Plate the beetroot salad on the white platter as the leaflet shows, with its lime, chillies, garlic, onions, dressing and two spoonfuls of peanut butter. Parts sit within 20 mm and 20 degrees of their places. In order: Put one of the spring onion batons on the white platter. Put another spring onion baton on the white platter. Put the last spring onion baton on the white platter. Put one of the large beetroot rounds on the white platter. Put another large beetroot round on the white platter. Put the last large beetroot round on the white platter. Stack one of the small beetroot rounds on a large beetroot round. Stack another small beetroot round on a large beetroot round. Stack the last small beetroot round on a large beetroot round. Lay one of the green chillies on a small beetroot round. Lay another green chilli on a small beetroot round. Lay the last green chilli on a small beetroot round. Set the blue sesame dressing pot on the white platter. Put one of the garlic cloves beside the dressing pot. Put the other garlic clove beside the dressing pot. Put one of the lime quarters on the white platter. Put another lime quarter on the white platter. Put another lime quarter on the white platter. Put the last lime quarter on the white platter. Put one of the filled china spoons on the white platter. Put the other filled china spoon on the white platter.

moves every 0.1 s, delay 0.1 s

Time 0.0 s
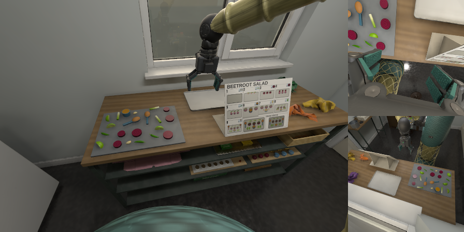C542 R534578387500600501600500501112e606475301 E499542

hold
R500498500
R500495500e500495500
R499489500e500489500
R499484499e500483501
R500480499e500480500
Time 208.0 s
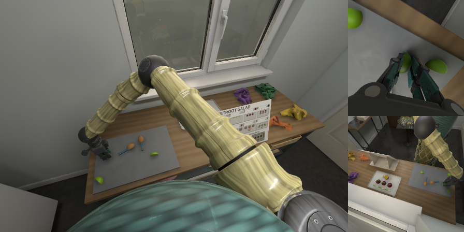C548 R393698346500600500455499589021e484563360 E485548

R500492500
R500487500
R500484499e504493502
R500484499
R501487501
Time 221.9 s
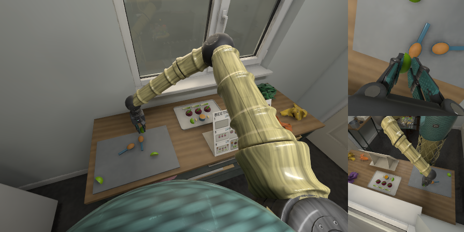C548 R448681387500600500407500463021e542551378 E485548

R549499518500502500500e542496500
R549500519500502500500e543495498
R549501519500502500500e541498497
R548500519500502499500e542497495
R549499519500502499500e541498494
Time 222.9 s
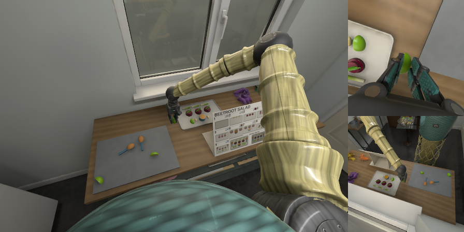C548 R502681408499600500405500469021e588549374 E485548

R547505518500502499500e534505489
R543510516
R537516514500501500500
R523522509
R509524504e499514503
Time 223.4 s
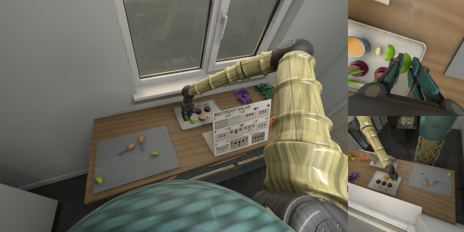C548 R525687417500600500404499472021e604553369 E485548

R501522501e496514504
R499518499
R499513499
R500509500
R500506500
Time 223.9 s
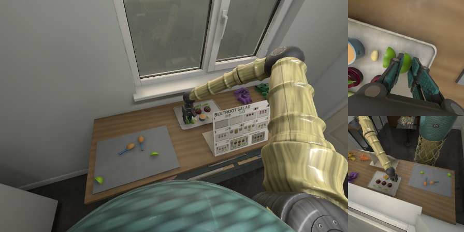C548 R527697418500600500404500472021e603559370 E485548

R499503499500500500510
R499501499500500500507
hold
hold
hold
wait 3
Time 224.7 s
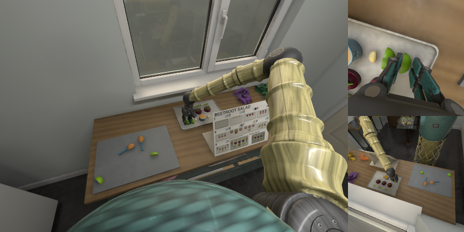C548 R526699418500600500404500472028e602560371 E485548

R499499499
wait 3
R499494500
R499487500
R500480500
R499475498500501500506e508489495
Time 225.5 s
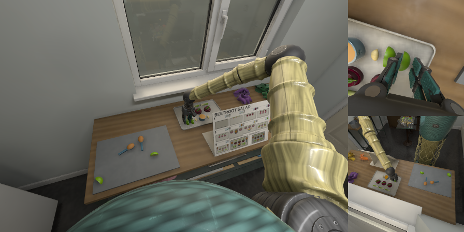C548 R526695417500600500404500472028e603558370 E485548

R492471490500506500500e505484495
R484473480500512500509e498480497
R475480471500519499500e491481500
R469488464500525499506e482485504
R467494462499528500500e479486505
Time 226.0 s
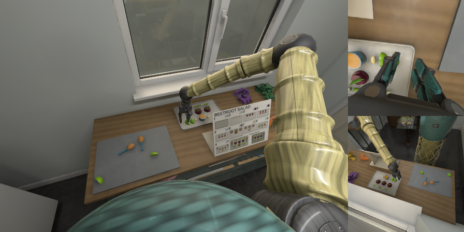C548 R516682406500600501400500500045e601547369 E485548

R467496462499529500500e475488506
R467499461500528500500e473491507
R466499461500528500500e472491507
R467499462500528500500e470494507
R467500462499528500500e468496507
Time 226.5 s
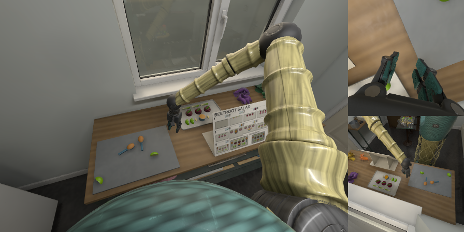C548 R498681385500600501414500551046e586542372 E485548

R466500461499529500500e466497507
R467500461500529500500e465498506
R468501461500528500500e466502506
R468502462500528500500e463504505
R470505465500526500500e464506505
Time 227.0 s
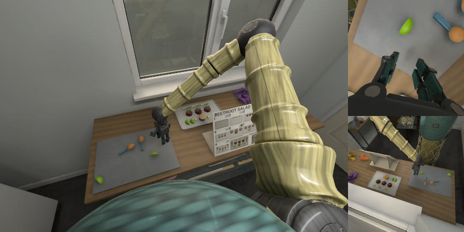C548 R480682363500600501453499588046e566541376 E485548

R472507468500523500500e469509505
R477508474500519500500e473510504
R484511480499513500500
R490511488499507501500
R494512494500503501500
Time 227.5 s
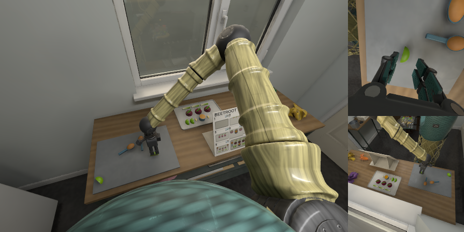C548 R469687351500600500481500598046e552546378 E485548

R497511497
R499509499
R500505500500500500500
hold
hold
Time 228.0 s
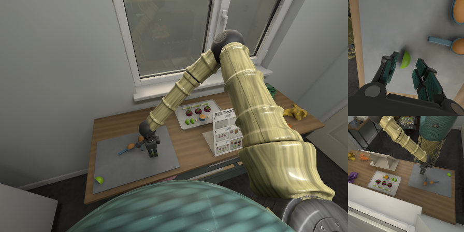C548 R468691350500600500482500598046e550549378 E485548

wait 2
R500504500
R500509500
R500513500e497512502
R500513500e498512502
R500510500e497509501
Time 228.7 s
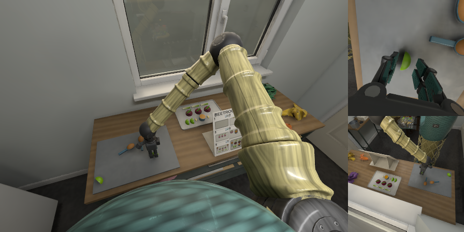C548 R468694350500600500482500598045e549552379 E485548

R500507500e498506501
R500504500
hold
hold
R500499500500500500470
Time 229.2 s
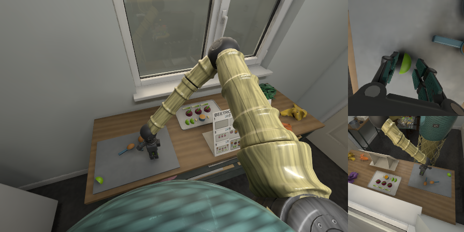C548 R469698350500600500482500598046e548555379 E485548

hold
hold
hold
hold
R500500499
hold
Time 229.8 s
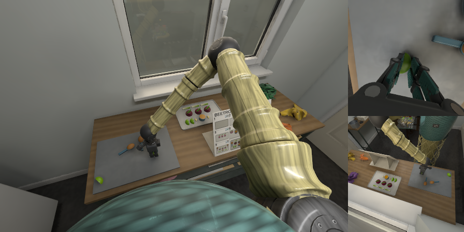C548 R469698350500600500482500598021e548555379 E485548

R500499500
R499497500
R499492500
R500488499
R500485500
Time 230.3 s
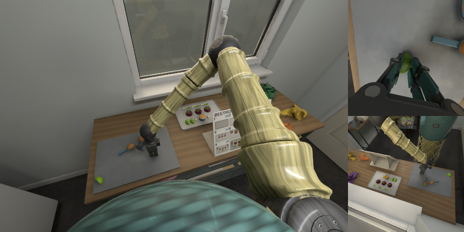C548 R468695350500600500482500598021e549552379 E485548

R500484500e506489498
R500486500e505492498
R500491499
hold
hold
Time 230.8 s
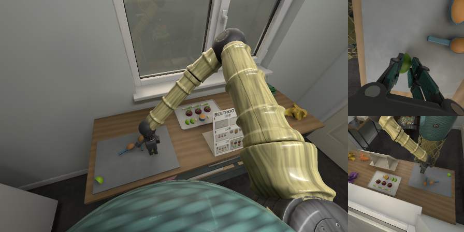C548 R468689350500600500482500598021e551548378 E485548

hold
hold
R502493502
R506487505500501500500
R516485512500504500500e524489497
R526487518500508500500e536491497
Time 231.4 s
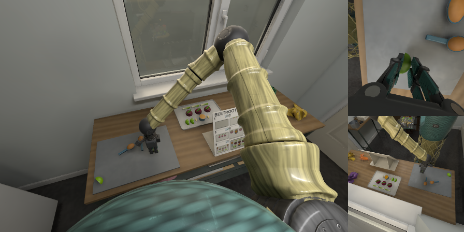C548 R471685352500600500483500599021e556544377 E485548

R535490526500513500500e543491495
R540494529500516500500e545493493
R542496531500517500500e547496492
R542497532500517499500e546497491
R543499532500517499500e544499490
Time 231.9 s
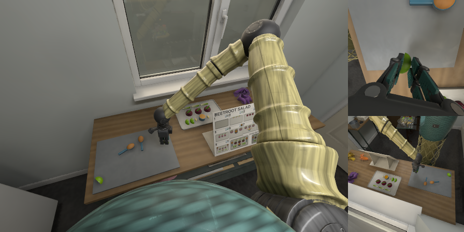C548 R491681367499600500511500599021e582541373 E485548

R542500531500516499500e541500489
R543500532500517500500e540500487
R543500532500517500500e540501486
R542500532501517499500e536503487
R542500532501517499500e532504487
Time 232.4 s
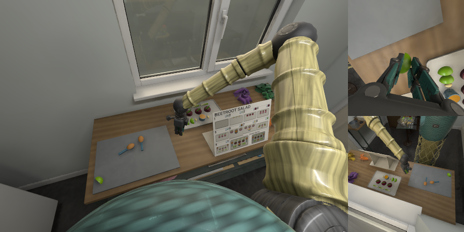C548 R515681385499600499541501591021e604542366 E485548

R542500532500517499500e531503486
R542499532500517500500e529504486
R543499531501517499500e528504486
R543500531501517499500e525505487
R542500532500517500500e520506489
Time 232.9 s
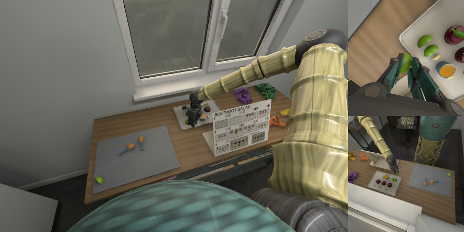C548 R539681402500600500569500573021e620545359 E485548

R542500533500517500500e519506489
R542500532501517499500e516507491
R542500532501517499500e515508492
R542502532500517499500e512509494
R541505531500517500500e509510496
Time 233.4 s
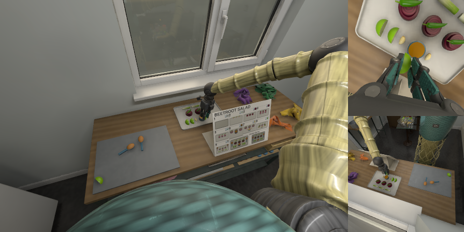C548 R562681420500600500588500547021e629549354 E485548

R538510529501514500500e505512499
R534515525501511499500e502515502
R522521516501506499500
R509525507
R500523501
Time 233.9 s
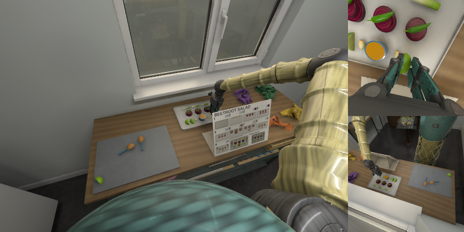C548 R579688433500600499596501528021e630555354 E485548

R498518499
R499512499
R499510499500500500500
R499506500
R499503500500500500510
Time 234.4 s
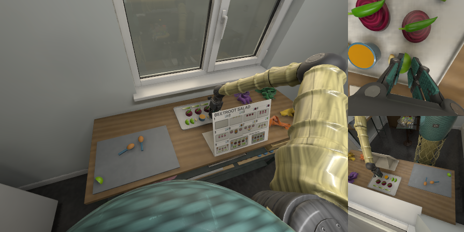C548 R580698433500600500596500528021e627560357 E485548

R499501499500500500508
hold
R500500500
R500499500
hold
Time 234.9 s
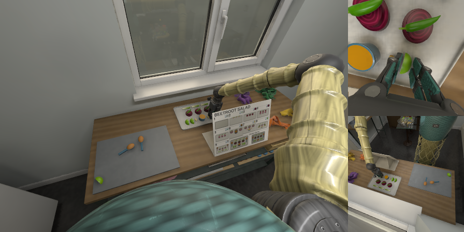C548 R580699433500600500596500528029e627560358 E485548

hold
R499493500
R499485500500500500503e506495495
R500476499e509490492
R497471497500500500504e509486491
